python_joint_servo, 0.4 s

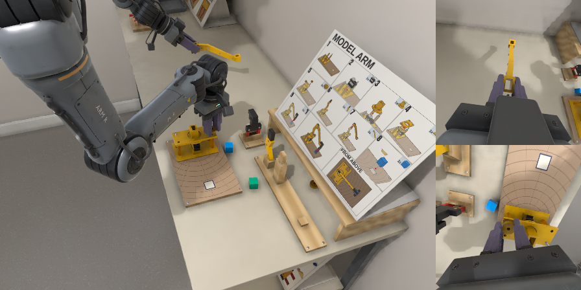R joints 5 -4 -46 87 15 -92 -82, 353 44 98, 0 0 -100, -92 -40 0, 25. L joints 56 82 -123 115 28 -25 75, 393 398 179, 74 -9 -67, -12 -99 0, 22. Torso joints 594. Base. Camera 140 -680 793, 21 67 -71, 95 -30 1
right.servo_j([0.079, -0.066, -0.804, 1.511, 0.266, -1.611, -1.438])
right.gripper.move(0.025)
left.servo_j([0.971, 1.426, -2.140, 2.000, 0.481, -0.436, 1.315])
left.gripper.move(0.022)
torso.move(0.594)
base.move(0.000, 0.000, 0.000)

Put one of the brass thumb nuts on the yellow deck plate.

right.servo_j([0.078, -0.073, -0.797, 1.483, 0.260, -1.586, -1.439])
right.gripper.move(0.000)
left.servo_j([0.971, 1.426, -2.140, 1.999, 0.483, -0.435, 1.314])
left.gripper.move(0.000)
